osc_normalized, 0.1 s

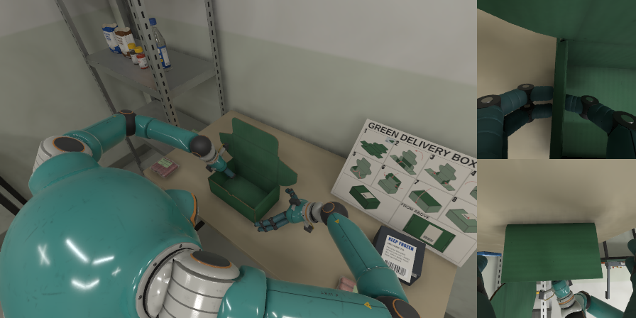R 423 -123 835, 0 83 -56, -100 0 0, 126, tips 0 -92 134, 12 90 136, -12 91 136. L 465 131 814, 39 -2 -92, -5 -100 0, 6, tips 0 14 130, 12 -10 129, -12 -10 130. Base. Camera -14 -390 1573, 53 49 -70, 63 -78 -7

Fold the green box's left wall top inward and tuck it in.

[-0.099, 0.005, 0.014, 0.012, -0.007, -0.041, -1.00, 0.000, 0.044, 0.033, 0.000, -0.056, 0.039, 0.000, -0.061, 0.039, 0.000, 0.000, 0.000, 0.000, 0.000, 0.000, 1.00, 0.000, 0.000, 0.000, 0.000, 0.000, 0.000, 0.000, 0.000, 0.000, 0.000, 0.000, 0.000]
